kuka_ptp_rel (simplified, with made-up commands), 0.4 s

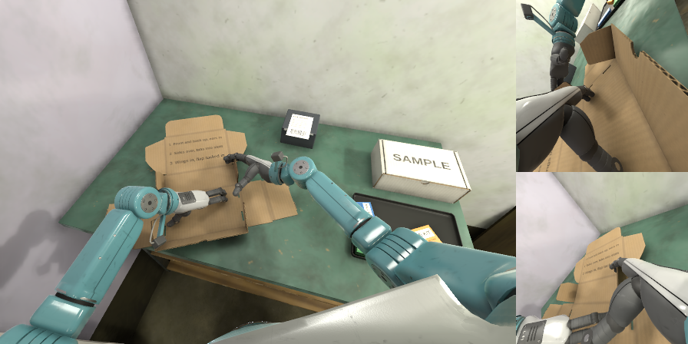R joints 24 13 -23 69 83 -42 21, 523 -36 79, -8 97 -25, 96 1 -28, 96, tips 15 -36 106, 21 130 107, 5 134 106. L joints 26 13 -35 81 43 -58 -53, 479 63 -4, 22 5 -97, -27 96 -1, 96, tips 15 37 105, 22 -131 106, 5 -131 108. Torso joints 406. Base. Head -15 52. Camera 110 -19 615, 60 -16 -79, -26 -97 0

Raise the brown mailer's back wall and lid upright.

R: PTP_REL {A1 -4.24, A2 2.21, A3 3.42, A4 3.60, A5 9.70, A6 -7.22, A7 -17.15}
R: SET_middle({middle_x -0.7, middle_y -2.1, middle_z 1.5})
L: SET_thumb({thumb_x 0.0, thumb_y -0.1, thumb_z 1.0})
L: SET_index({index_x 0.6, index_y 1.4, index_z 1.6})
L: SET_middle({middle_x 0.4, middle_y 1.0, middle_z 0.4})
